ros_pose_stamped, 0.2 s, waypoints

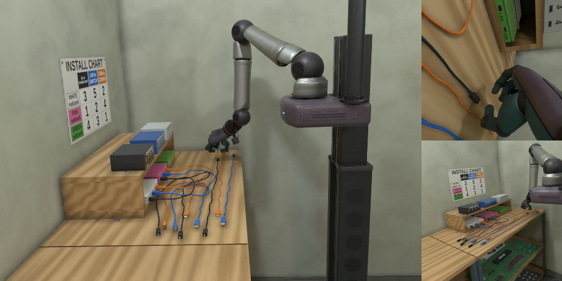R 407 -308 41, -2 -57 -82, 100 -3 0, 12, tips 18 28 107, 18 66 108, 6 44 74, -10 40 66, -22 40 59. Base. Camera 341 1432 496, 5 -97 -22, -100 -4 -5
pose: {position: {x: 0.4067, y: -0.3083, z: 0.0410}, orientation: {x: 0.683, y: 0.666, z: -0.216, w: 0.208}}
gripper: {position: 0.0116}
thumb: {thumb_x: 0.0176, thumb_y: 0.0280, thumb_z: 0.1065}
index: {index_x: 0.0177, index_y: 0.0657, index_z: 0.1078}
middle: {middle_x: 0.0063, middle_y: 0.0435, middle_z: 0.0739}
ring: {ring_x: -0.0099, ring_y: 0.0399, ring_z: 0.0658}
little: {little_x: -0.0216, little_y: 0.0395, little_z: 0.0594}
base: {forward: 0.0000, left: 0.0000, turn_left: 0.000}

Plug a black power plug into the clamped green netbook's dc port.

pose: {position: {x: 0.4071, y: -0.3086, z: 0.0323}, orientation: {x: 0.683, y: 0.666, z: -0.216, w: 0.208}}
thumb: {thumb_x: 0.0175, thumb_y: 0.0278, thumb_z: 0.1065}
middle: {middle_x: 0.0063, middle_y: 0.0437, middle_z: 0.0736}
ring: {ring_x: -0.0100, ring_y: 0.0398, ring_z: 0.0658}
little: {little_x: -0.0213, little_y: 0.0391, little_z: 0.0586}
base: {forward: 0.0001, left: 0.0000, turn_left: 0.000}
